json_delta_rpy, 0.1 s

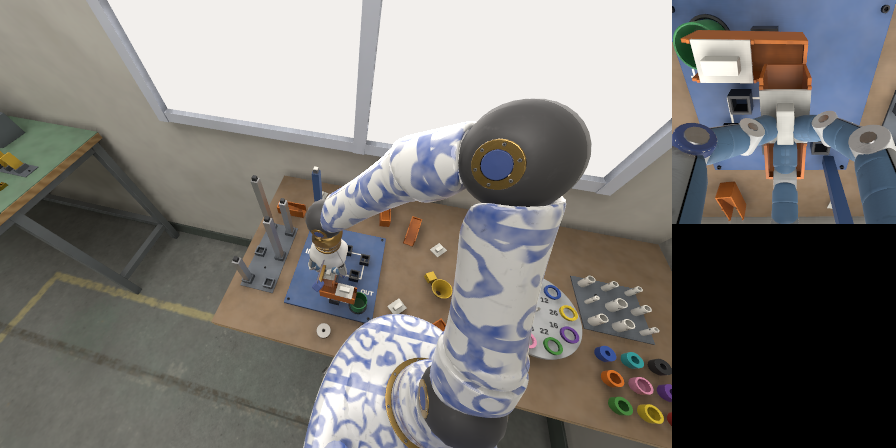R 313 256 155, 9 0 -100, 50 86 5, 9, tips 0 -13 144, 11 8 144, -9 6 144. Base. Camera 7 166 816, 55 14 -82, 24 -97 0

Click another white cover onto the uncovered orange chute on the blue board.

{"arm": {"position": {"x": 0.2, "y": 0.0, "z": 2.8}, "rotation": {"roll": -0.1, "pitch": 0.4, "yaw": 0.2}, "grip": 0.00}}
